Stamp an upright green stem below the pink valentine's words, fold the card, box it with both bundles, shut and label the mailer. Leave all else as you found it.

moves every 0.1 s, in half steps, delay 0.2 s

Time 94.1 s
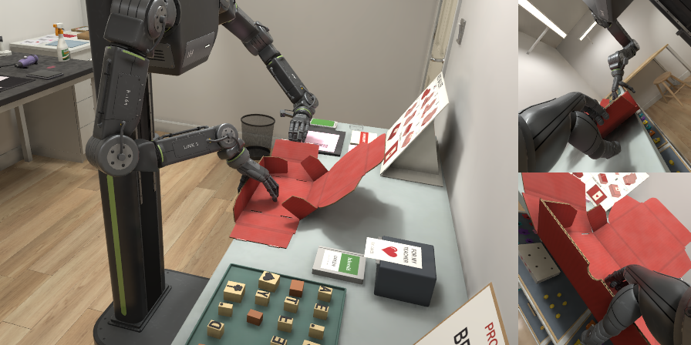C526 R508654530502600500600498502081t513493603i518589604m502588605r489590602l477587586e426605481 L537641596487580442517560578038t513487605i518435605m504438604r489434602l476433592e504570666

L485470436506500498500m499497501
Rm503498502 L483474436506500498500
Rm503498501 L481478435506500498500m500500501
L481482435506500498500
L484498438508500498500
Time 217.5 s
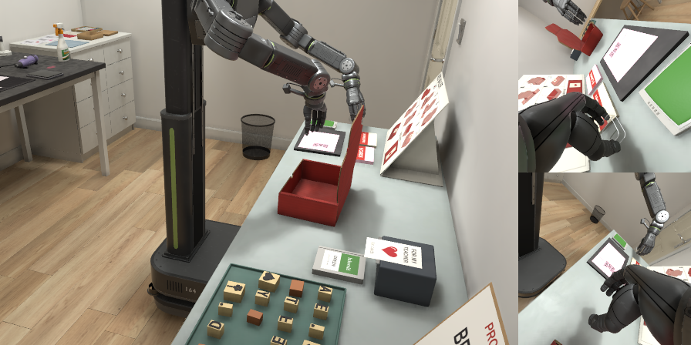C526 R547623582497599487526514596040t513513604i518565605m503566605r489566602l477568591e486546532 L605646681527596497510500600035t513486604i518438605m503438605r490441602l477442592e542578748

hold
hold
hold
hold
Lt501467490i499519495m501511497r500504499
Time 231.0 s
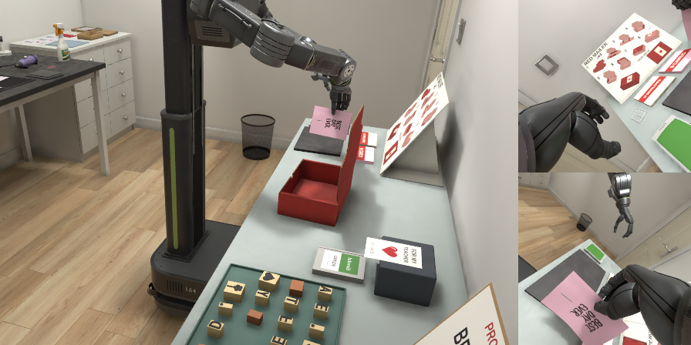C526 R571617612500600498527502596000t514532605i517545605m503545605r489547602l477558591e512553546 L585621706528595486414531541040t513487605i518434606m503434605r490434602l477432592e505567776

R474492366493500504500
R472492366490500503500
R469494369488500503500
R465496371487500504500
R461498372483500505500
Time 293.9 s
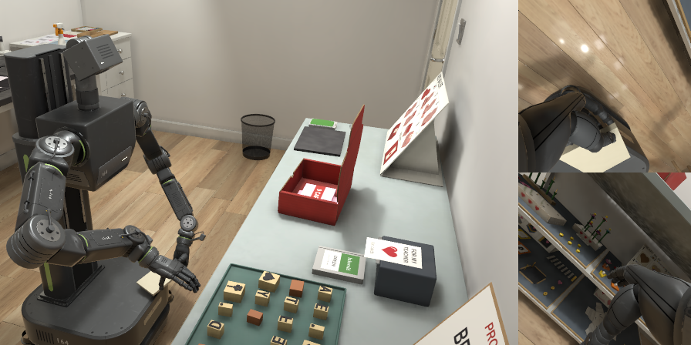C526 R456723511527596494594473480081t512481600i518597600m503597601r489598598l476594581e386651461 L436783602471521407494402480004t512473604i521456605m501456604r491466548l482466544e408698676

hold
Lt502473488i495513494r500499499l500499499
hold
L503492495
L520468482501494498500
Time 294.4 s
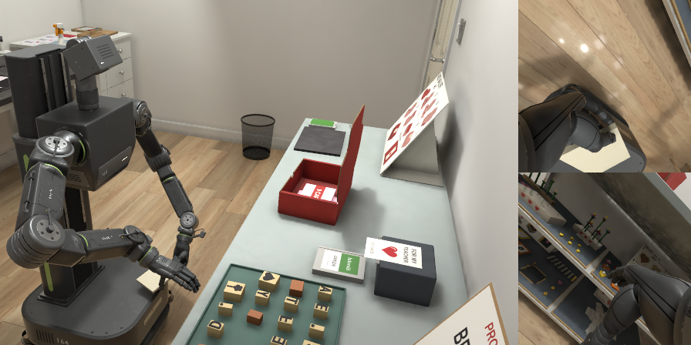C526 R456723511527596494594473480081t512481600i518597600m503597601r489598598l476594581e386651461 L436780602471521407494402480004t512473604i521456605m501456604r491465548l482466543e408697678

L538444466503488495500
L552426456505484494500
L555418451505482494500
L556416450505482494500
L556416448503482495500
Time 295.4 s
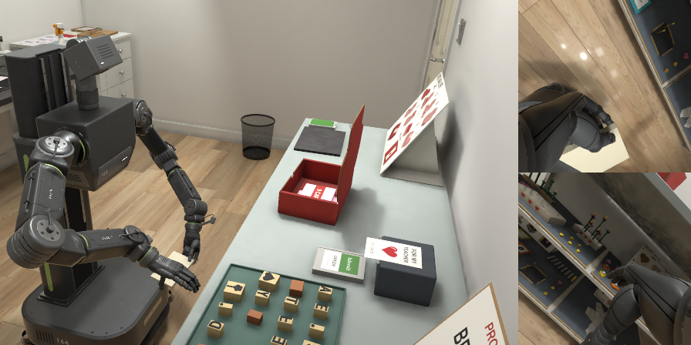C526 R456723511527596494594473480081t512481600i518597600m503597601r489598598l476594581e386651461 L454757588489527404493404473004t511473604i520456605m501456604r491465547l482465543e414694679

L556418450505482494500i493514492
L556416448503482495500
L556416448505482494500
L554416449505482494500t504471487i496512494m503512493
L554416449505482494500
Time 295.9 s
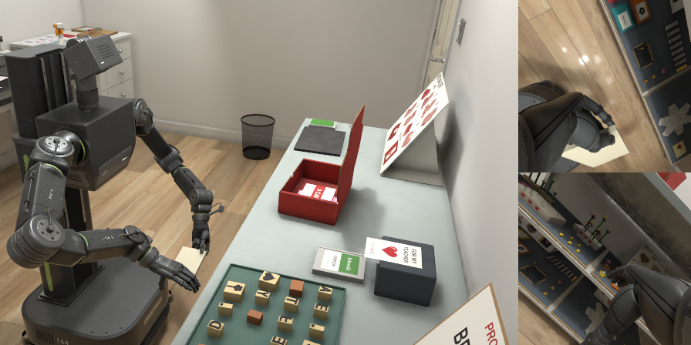C526 R456723511527596494594473480081t512481600i518597600m503597601r489598598l476594581e386651461 L466740578502531405493405469004t510474605i520458604m501455604r492464547l482465543e420696673

L556416448505482494500m502511494
L551424454503484497500t506471487m499508497
L535448469t508471487m498507497
L516472485501494498500t510472488m497510496
Lt512474488m498513493e512496497
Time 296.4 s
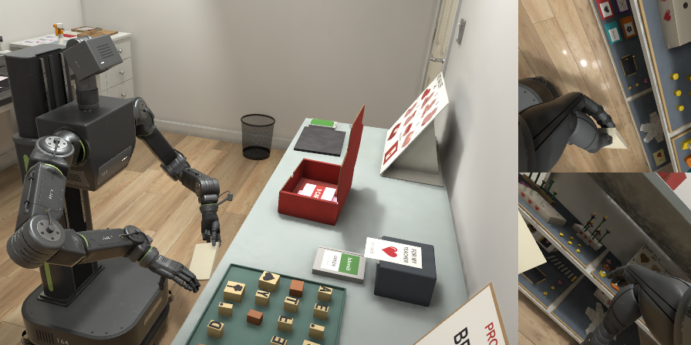C526 R456723511527596494594473480081t512481600i518597600m503597601r489598598l476594581e386651461 L478723567515534407494407465002t506472604i520460603m508453605r492464547l482465543e429698661

L500496500
hold
Lt513474488
hold
hold
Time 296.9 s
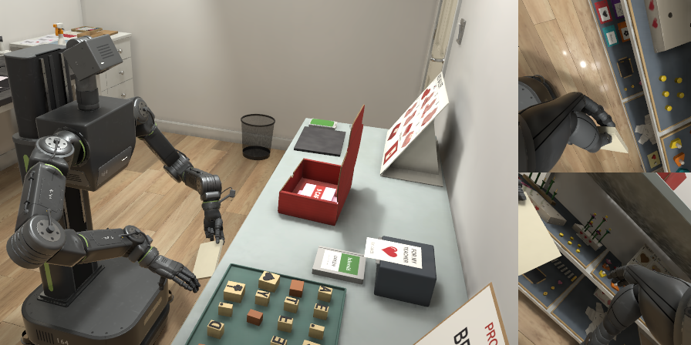C526 R456723511527596495594473480081t512481600i518597600m503597601r489598598l476594581e386651461 L480720565518535408494407464002t506470603i521459604m508452606r492464547l482465543e432698659

Lt513473487i495512493m497514493
R498494501 L498496501
R498488501e500490500 L498488501e499490498
R500480500e502480499 L498480501e499480498
R501470502e502470501 L501470502t512473487i496514493e499470498
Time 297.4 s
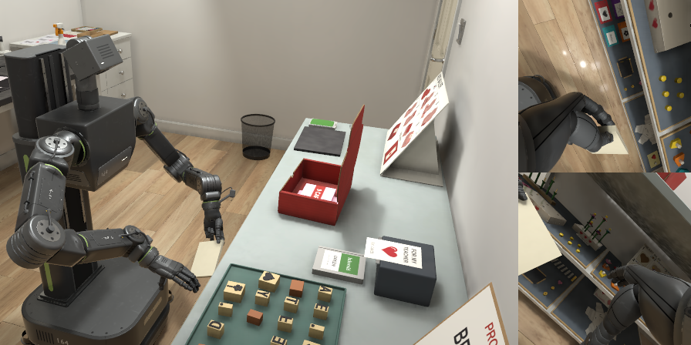C526 R456723511527596495594473480081t512481600i518597600m503597601r489598598l476594581e386651461 L480720565518534408494407464003t509470604i520457605m509452606r492464547l482465543e432698659

R499464502e502464501 L499464502e500462500
R499454502e502456499 L499456502t512473487i497514494e500456500
R498448501e500450500 L498448501i498513494e502450499
R500440500e498444499 L500440500e503446497
R500432500e498440499 L500432500t503472486i502511495e505444496
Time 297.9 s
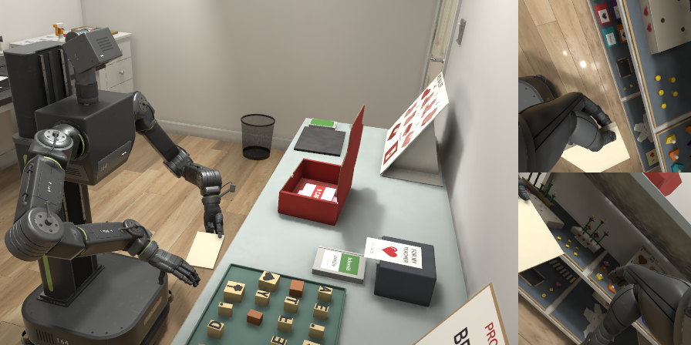C526 R456717511527596495594473480081t512481600i518597600m503597601r489598598l476594581e386645461 L480714565518534408494407464004t515471604i517455605m508455605r492464547l482465543e432692659

R498436501e498442499 L500436500t497475488e503444497
R498440501e500444500 L498440501t492478489i499515493m498507496e502444499
R498444501e500446500 L499444502t490479490i496519491m498504498e500444500
R500442500e500444500 L499442502t489479490m498503498e500444500
R500442500e500444500 L499442502t488480491i498518492e500444500
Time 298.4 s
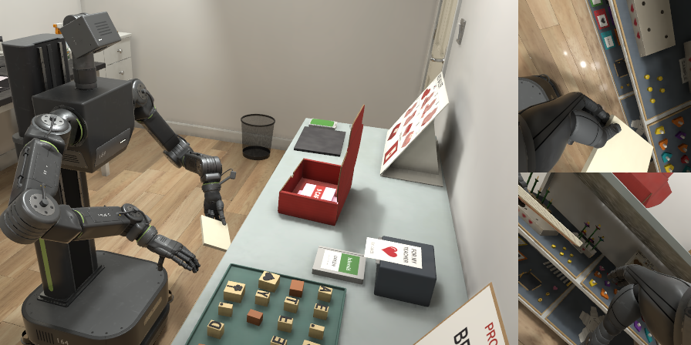C526 R456704511527596495594473480081t512481600i518597600m503597601r489598598l476594581e385634461 L480701565518534408494407464000t526467602i519453606m506460602r492464547l482465543e432680659

R501442502e502444499 L498442501t487479490i498517492m500504497e502444499
R499444502e502446501 L498446501e501446498
R499448502e502448501 L498448501t488476489m499508496e499446498
R498446501e500446500 L498446501e499446498
R498442501e500444500 L499442502e502444499
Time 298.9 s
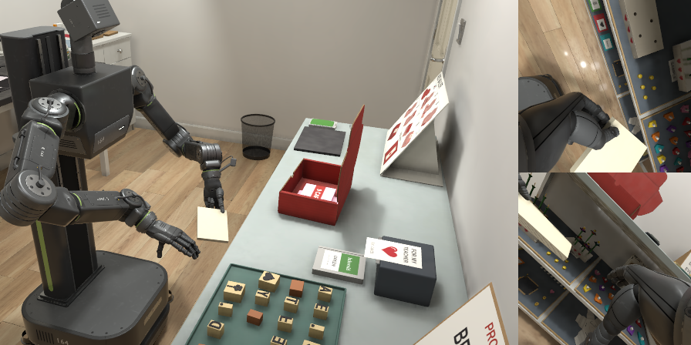C526 R456692511527596495594473480081t512481600i518597600m503597601r489598598l476594581e385622461 L480690565518535408494407464002t521469604i517453606m506456604r492464547l482465543e432669659

R498442501e500444500 L499442502t490476488i501516493m501511494e502446499
R498444501e500446500 L501444502e502446499
R500446500e502448499 L500446500e501446498
R501446502e502448501 L498446501t490476488e501446498
R501446502e502448501 L498446501e499446498
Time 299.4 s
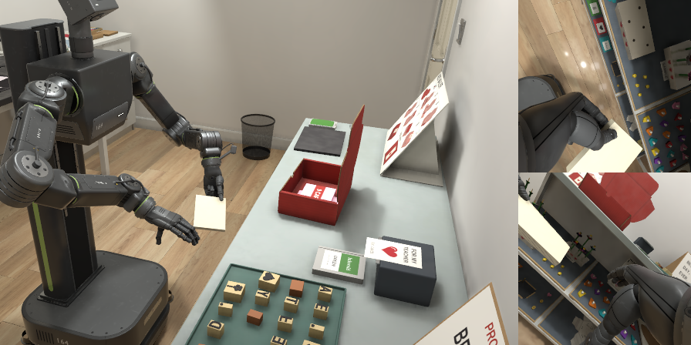C526 R456681511527596495594473480081t512481600i518597600m503597601r489598598l476594581e385611461 L480678565518535408494407464003t516470604i514453605m503456604r492464547l482465543e432658659

R499444502e502446499 L498444501e499446498
R498444501e500444500 L499444502e501446498
R498444501e500446500 L499444502e502446499
R498446501e500446500 L499446502t496476488i503514494m501514491e502446499
R499446502e502448499 L498446501e501446498
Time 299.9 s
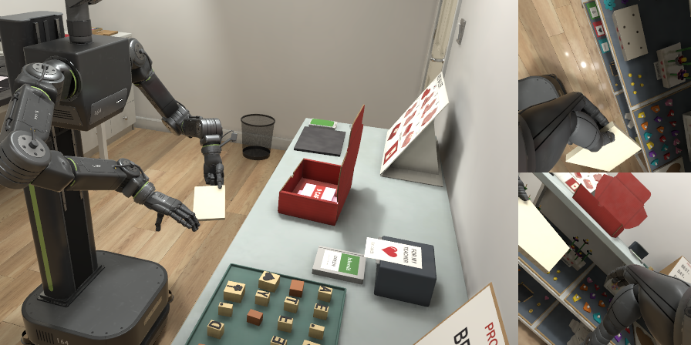C526 R456670511527596495594473480081t512481600i518597600m503597601r489598598l476594581e385600461 L480667565518535408494407464004t510471604i514455605m503454605r492464547l482465543e432647659

R499448502e502448501 L498448501t506477491i501506498m500517490e499446498
R498444501e502446501 L498444501t511478492i500497501m500519488e499446498
R498446501e502446499 L499446502t514479493i500496502m499519489e499446498
R498444501e500446500 L499444502t515479493i500501500e502446499
R499446502e502448499 L499446502i499504498e502446499
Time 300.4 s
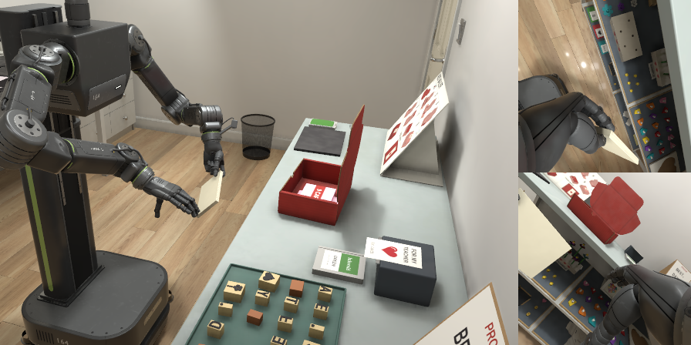C526 R456659511527596495594473480081t512481600i518597600m503597601r489598598l476594581e385589461 L480656565518535408494407464000t498467601i519462603m506452605r492464547l482465543e432636659

R499446502e500448500 L498446501e502446499
R499446502e502446499 L498446501t514478492i498506498m496520488e501446498
R498446501e502446499 L498446501e501446498
R500446500e502446499 L499446502t516477490m496520487e501446498
R500446500e500448500 L499446502e501446498
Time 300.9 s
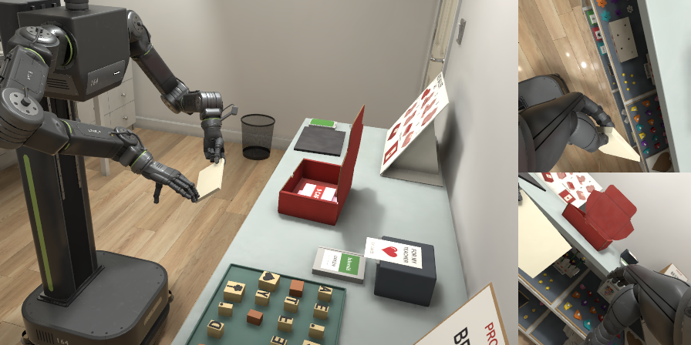C526 R456648511527596495594473480081t512481600i518597600m503597601r489598598l476594581e385578461 L480645565518535408494407464000t502468602i520459604m507452606r492464547l482465543e432624659

R498446501e500448500 L499446502t516476490i498507496m496520487e501446498
R499444502e500446500 L498444501e501446498
R499444502e502446499 L498444501t515475489i497510495e501446498
R499444502e502446499 L498444501e501446498
R498446501e502446499 L499446502e501446498
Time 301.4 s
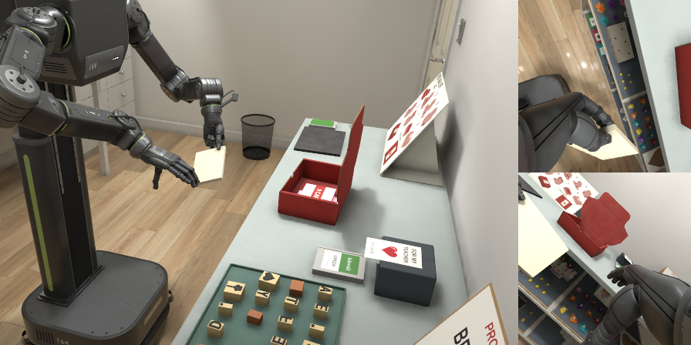C526 R456637511527596495594473480081t512481600i518597600m503597601r489598598l476594581e385567461 L480634565518535408494407464003t507470604i521457605m507453605r492464547l482465543e432613659

R498448501e502448501 L499450502e499446498
R498454501e505450503 L499456502e498446499
R499462502e505458503 L499462502e498452499
R499472502e505468503 L498470501e499464498
R499480502e502480501 L498480501e501478498
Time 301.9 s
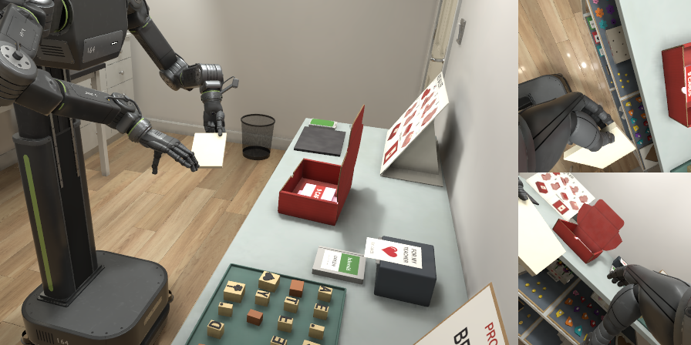C526 R456626511527596494594473480081t512481600i518597600m503597601r489598598l476594581e385556461 L480624565518535408494407464004t510472604i521455606m506455604r492464547l482465543e432602659

Lt510472487i496513494
hold
hold
L499496502i495514494m498515490
hold
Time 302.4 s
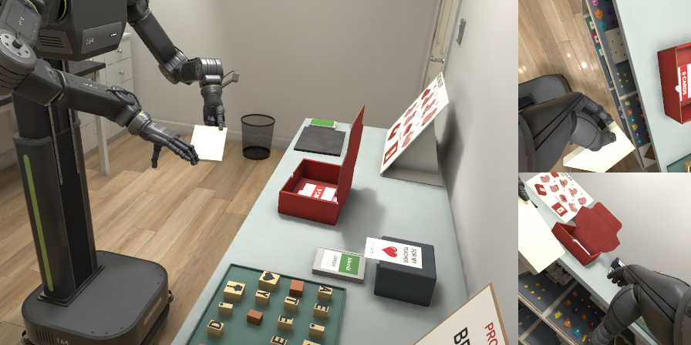C526 R456623511527596495594473480081t512481600i518597600m503597601r489598598l476594581e386552461 L480620565518535408494407464004t513472605i522455606m506456604r492464547l482465543e432598659

hold
Lt505472487i492516492
L499490502
L499478502
L499466502t503472487i496515493
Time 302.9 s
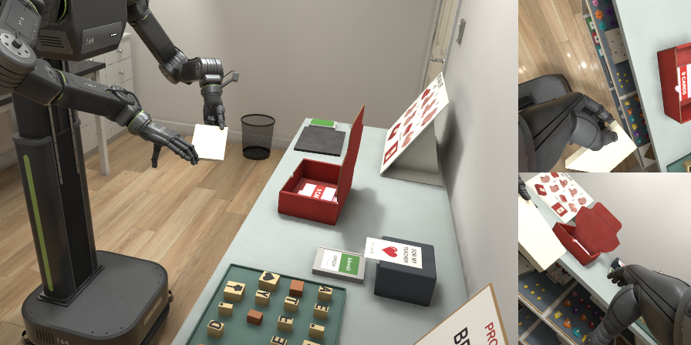C526 R456623511527596495594473480081t512481600i518597600m503597601r489598598l476594581e386552461 L480620565518534408494407464004t515473605i523455606m505457603r492464547l482465543e432598659

L498458501e520488498
L498464501t501472487i498514494m499512492e523484502
L498476501
Lt497473488m499511493
hold
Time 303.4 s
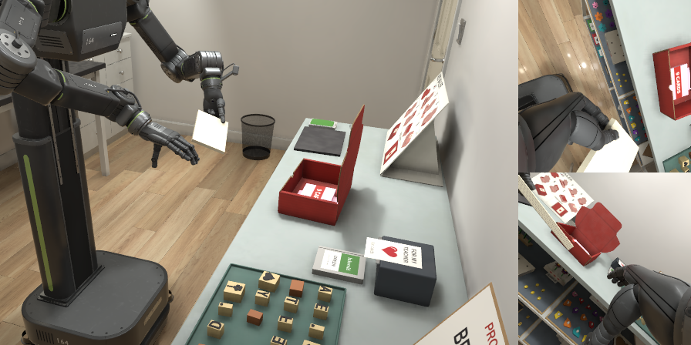C526 R456623511527596495594473480081t512481600i518597600m503597601r489598598l476594581e386552461 L480614565518535408494407464002t519472605i516454606m505459602r492464547l482465543e434596659

Lt496473488m499511493
hold
Lt495473488
hold
Lt495473488m499512492
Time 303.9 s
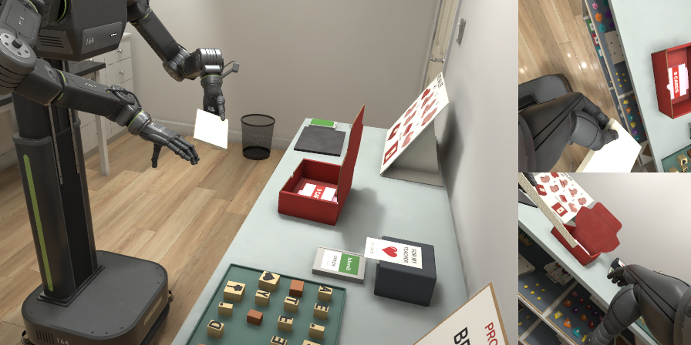C526 R456623511527596495594473480081t512481600i518597600m503597601r489598598l476594581e386552461 L480613565518534408494407464003t517472605i516454606m505459603r492464547l482465543e435595659

L499498502
Lt494473488m499512492
hold
Li501513495m498512492
hold
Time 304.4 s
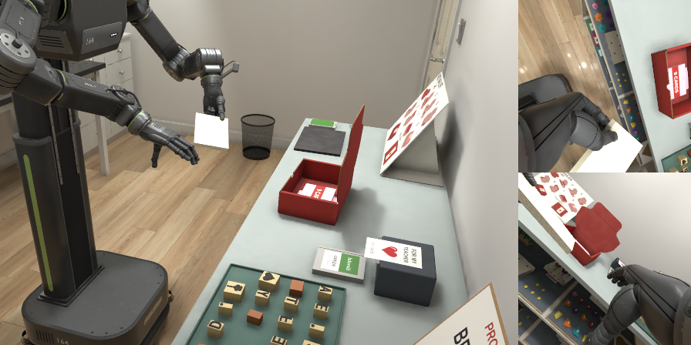C526 R456623511527596495594473480081t512481600i518597600m503597601r489598598l476594581e386552461 L480613565518534408494407464004t515473605i517455606m505458604r492464547l482465543e435595659

Li499510496
Lt501472488i497506497
Lt505472488i497504498m497516490 B505500500
B512500500
B521500500
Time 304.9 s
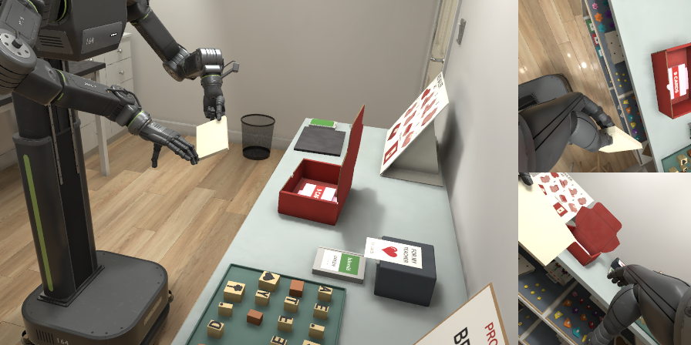C526 R456623511527596495594473480081t512481600i518597600m503597601r489598598l476594581e386552461 L480613565518534408494407464003t506472604i520459605m507454604r492464547l482465543e435595659

L504502501t508472488i499506497m498517489 B530500500
B537500500
B543500500
B549500501
B553500501
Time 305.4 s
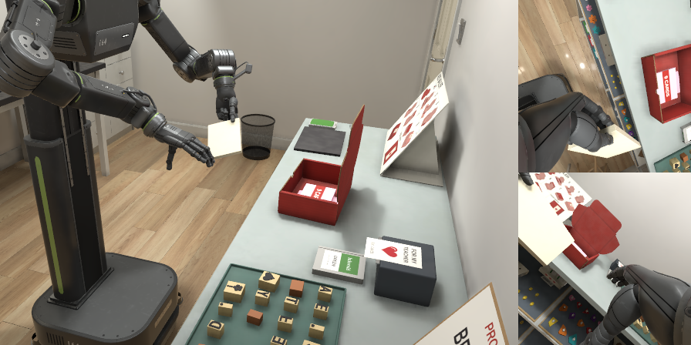C526 R468623507527596494594473480081t512481600i518597600m503597601r489598598l476594581e398552458 L493613562518534408494407464004t508472604i520457605m505455604r492464547l482465543e448595656

B555500500
Lt507472487i498508497 B556500500
B556500500
B554500500
B551500500
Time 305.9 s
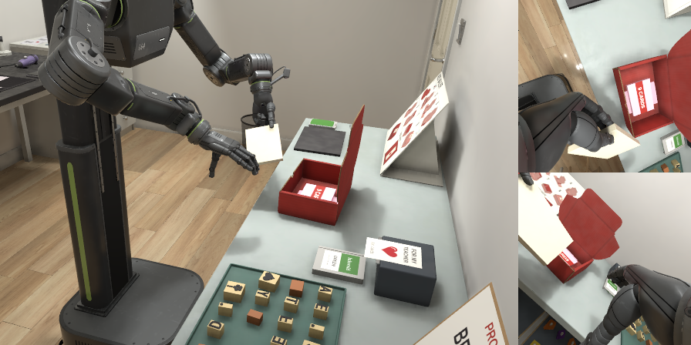C526 R496623500527596495594473480081t512481600i518597600m503597601r489598598l476594581e426552450 L521613555518535408494407464004t509472605i520457605m505455604r492464547l482465543e475595649

Lt506473488i497510495m498517489 B546499500
B540499501
B533500501
B525500500
B517500500
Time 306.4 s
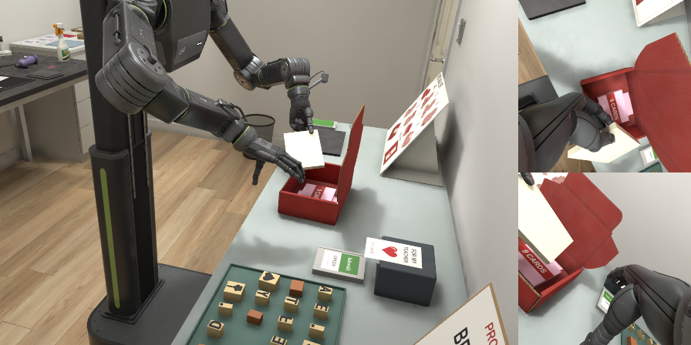C526 R522623493527596495594473480081t512481600i518597600m503597601r489598598l476594581e452551443 L547613547518535408494407464004t511473605i521456605m506455604r492464547l482465543e500595642

B509500500
hold
hold
hold
hold
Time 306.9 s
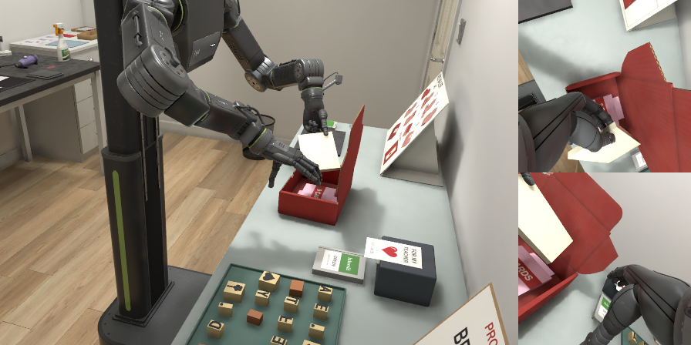C526 R530623491527596495594473480081t512481600i518597600m503597601r489598598l476594581e460551441 L554613545518535408494407464004t511473605i521456605m506455604r492464547l482465543e508595640

hold
L505524490509510508500e530484489
L507546481518518518500t506472488e557468480
L512562476523522523500e572456469
L513566480523520523500e569454466
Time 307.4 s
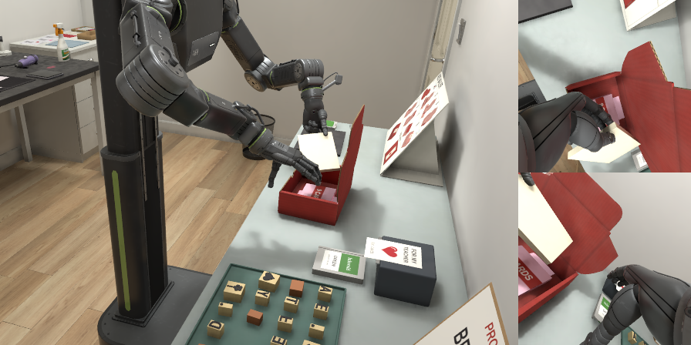C526 R530623491527596495594473480081t512481600i518597600m503597601r489598598l476594581e460552441 L554614545517536408495407463004t511473605i521456605m506455604r492464547l482465543e509595639

L511562487516514514500e551462475
L505554495510508507500e534472486
L500550500e515488494
L499546502
L499546502
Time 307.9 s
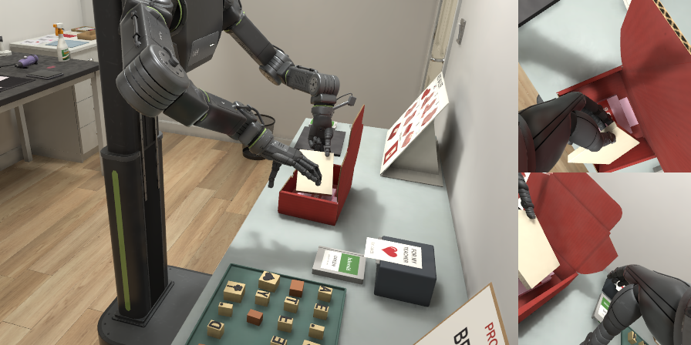C526 R530623490527596495594473480081t512481600i518597600m503597601r489598598l476594581e460551441 L556627541500548412501412452004t512473605i521456605m505456603r492464547l482465543e521587634

L498542501
L498530501
hold
hold
hold
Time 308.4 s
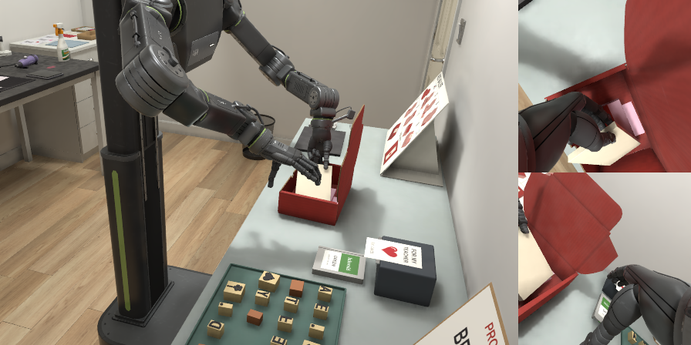C526 R530623491527596495594473480081t512481600i518597600m503597601r489598598l476594581e460552441 L556636541499549413501413451004t512473605i521456605m505456603r492464547l482465543e521588633

Lt506471487i496511495m498515490
hold
L499504502506498500500t505476491i497509497m499512493
L497512503515496500500t504480493i499507498m499509495
L497520503525494501500t503483494m500508496
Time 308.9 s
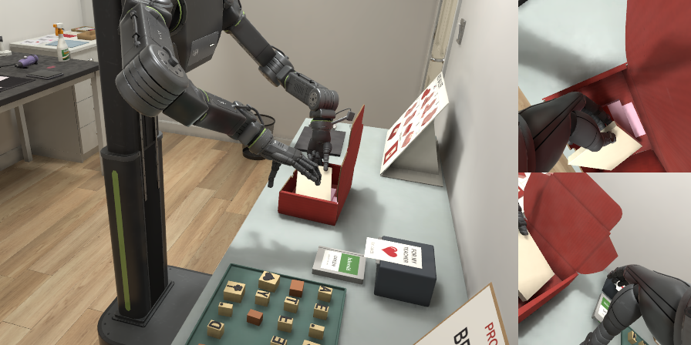C526 R530623491527596495594473480081t512481600i518597600m503597601r489598598l476594581e460552441 L556637541500549413501413451004t512473605i520456605m505456603r492464547l482465543e520588633

L496526501531492499500t502485495m500507497
L496526501534492501500t501487496i498508497m498506497e518492455
L496526501534492501500t501488497e527482455
L497524503534494501500t501489497i498508497e532474453
L497524503534494501500t501490497m500507496e533470449
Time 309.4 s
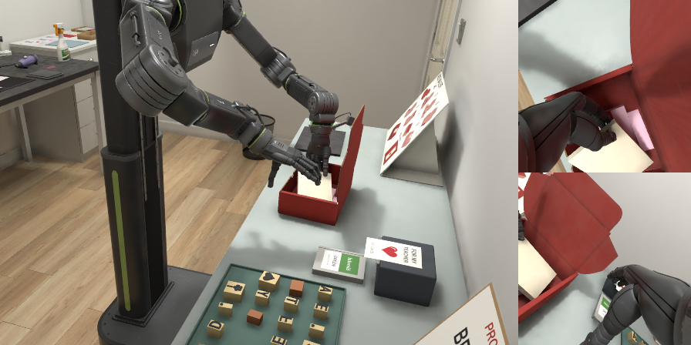C526 R530623491527596495594473480081t512481600i518597600m503597601r489598598l476594581e460552441 L556642541502562422504422438005t513472605i521454606m505454605r492464547l482465543e522588627

L497520503530496502500i498508497e526474453
Lt501490497i497509497m500508496
Lt501491498m500508496
Ll500500501
hold
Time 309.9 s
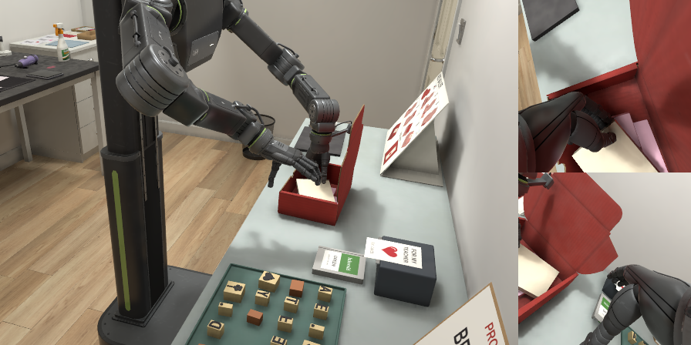C526 R530623491527596495594473480081t512481600i518597600m503597601r489598598l476594581e460551441 L555647542504577436508436424009t513473604i521451607m505452607r492464547l482465543e528583620

L498500501
L498500501502500499500t501493499i498507498m499506497
L499500502t500498499i500502499m500502499
L499500504t500501500i500499500m500499500e510490497
L500500506i500499500e513486501
L500500508t500502500i499498500m500499499e513484501
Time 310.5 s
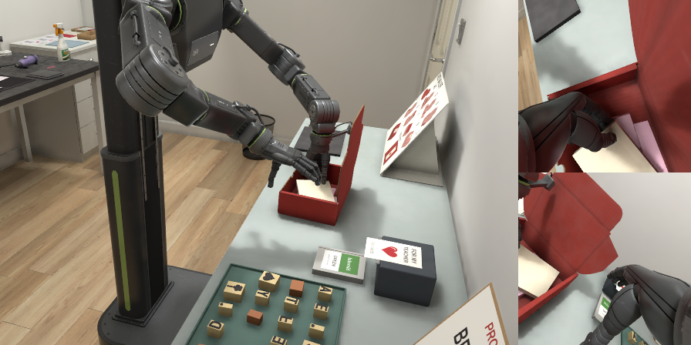C526 R530623491527596495594473480081t512481600i518597600m503597601r489598598l476594581e460551441 L555647542504578437508437423011t513474605i521450607m506451607r492464547l482465543e528583619

L500498508t500502500i499498500m500498499e511486503
L501496510498502501500t500505500i499494499m500494499r500501501e513484509
L496476516485506500500t500507500i500492499m499492499r500501504l500501503e513478540
L492454523471514500500t500504500i500494499m499495499r500501503e508476573
L479434529466528499500t500500499i500498499r500501505l501501504e502472589
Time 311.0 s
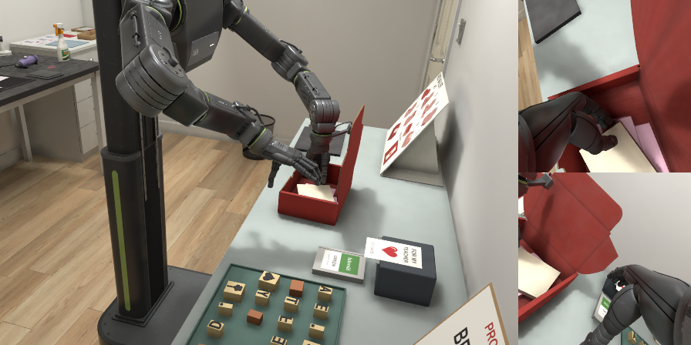C526 R529623490527596495594473480081t512481600i518597600m503597601r489598598l476594581e460552441 L556647543504578437507437423020t513478605i520446607m506445606r492465548l482465544e530580620

L471422531470540498500t500498500r500501504l500500502e501468585
L472430525486552496500r500501504e508464556
L478444517500562492500r500500502l500500501e521454523
L484460511511566487500l501501502e535440498
L490468507516568485500l501501502e543428482
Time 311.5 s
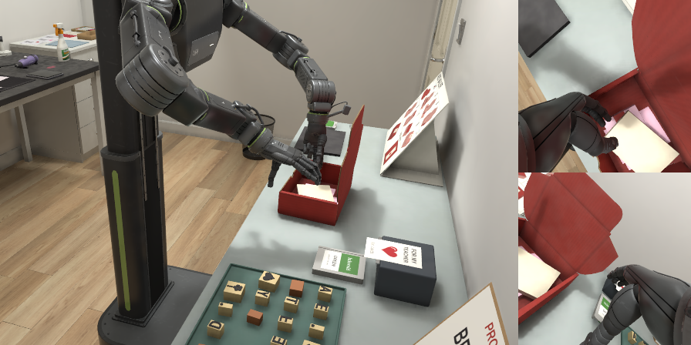C526 R529623491527596495594473480081t512481600i518597600m503597601r489598598l476594581e460551441 L551634548489566426489425435025t513480605i520442605m506442605r492466555l481466548e531574635

L491476507520566482500e545422468
L493478506522566481500e541422461
L494480508523566479500e531436464
L495482505521566477500e522452469
L495486505518564476500e515466473
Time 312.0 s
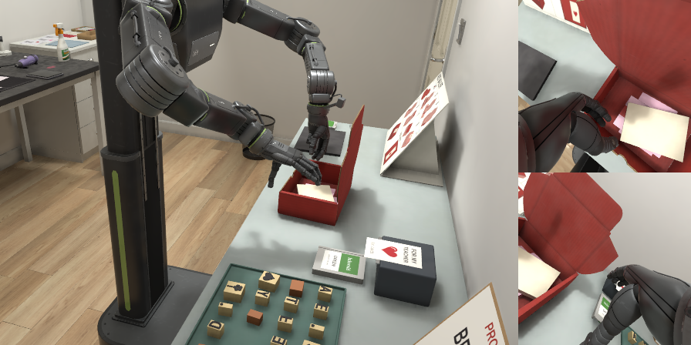C526 R530623491527596495594473480081t512481600i518597600m503597601r489598598l476594581e460552441 L548628550466577446450436441025t513479605i520442605m506442605r492466555l482467550e539560632

L495488504515564473500
L495488505513564471500
L495490505510564470500
L495492504506564469500
L497494503501564468500
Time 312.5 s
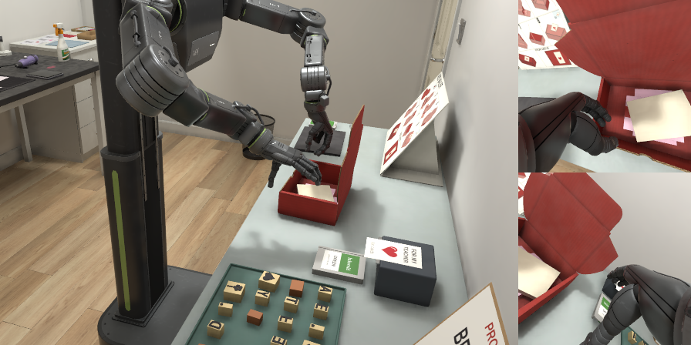C526 R530623490527596495594473480081t512481600i518597600m503597601r489598598l476594581e460551441 L548626552463589473418455466025t513479605i520442605m506442605r492466555l482467550e543553627

L497496505499564467500e503480510
L496498507496564466500
L498498507495562466500
L498500507493562467500
L498500507491562467500
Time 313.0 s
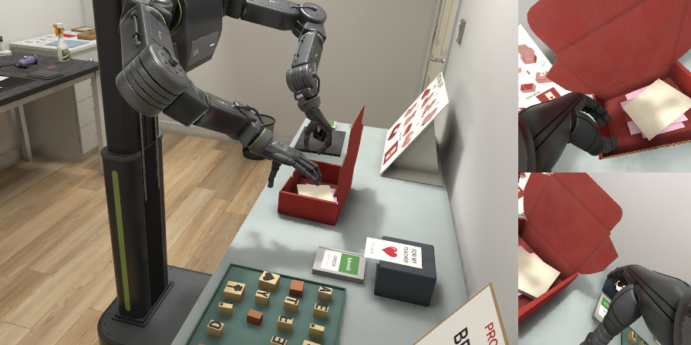C526 R530623491527596495594473480081t512481600i518597600m503597601r489598598l476594581e460551441 L548626553476596489403477507025t513479605i520442605m505442605r492466555l482467550e543549629

L498502507488562466500e491498542
L498502507486562466500
L498504509486562466500
L500504508486562466500
L500504508486562466500e484504544
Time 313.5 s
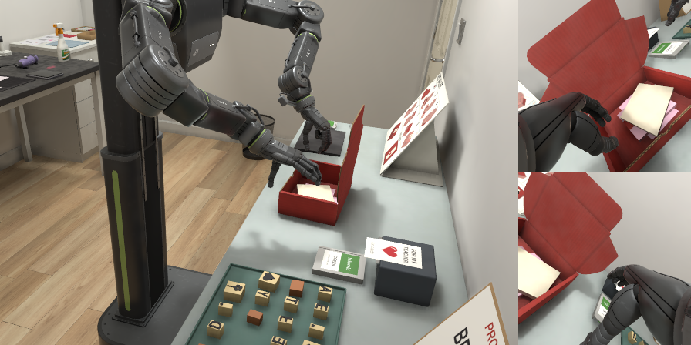C526 R530623491527596495594473480081t512481600i518597600m503597601r489598598l476594581e460552441 L548626554495599489413502550025t513479605i520442605m505442605r492466555l482467550e542548636

L500504508486562466500
L500504508487558468500
L500504508491542477500
hold
hold
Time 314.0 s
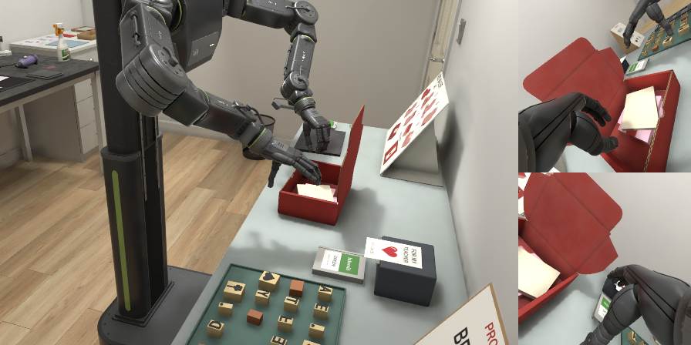C526 R530623491527596495594473480081t512481600i518597600m503597601r489598598l476594581e460552441 L549627554512597478445525580025t513479605i520442605m505442605r492466555l482467550e538550645

L499500502
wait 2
Lt500501500i500499501
Lt500507501i500491502m500495501r500501504l500500501
Lt500518501i499480501m499485501r499499521l501502512
Lt500526499i498477499m498478501r497478542l499492532
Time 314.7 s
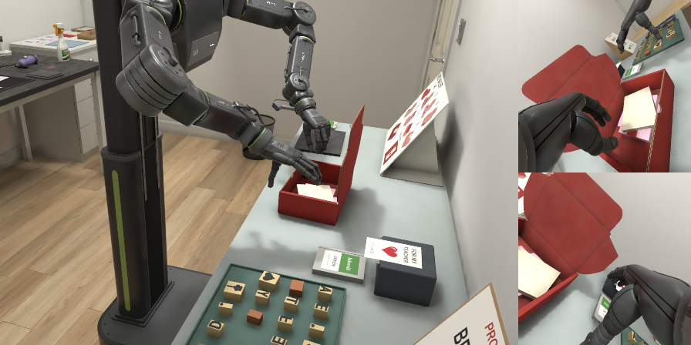C526 R530623491527596495594473480081t512481600i518597600m503597601r489598598l476594581e460552441 L550627555514596476452527583026t513480605i520441606m505442605r492466555l482467550e537550648

Lt500524498i498479497m498478500r498451541l495465539
Lm499483498r499451523l493448523
Lr500471505l495458504
Lr500486498l499480495
Lt500501500r500492498l500491495
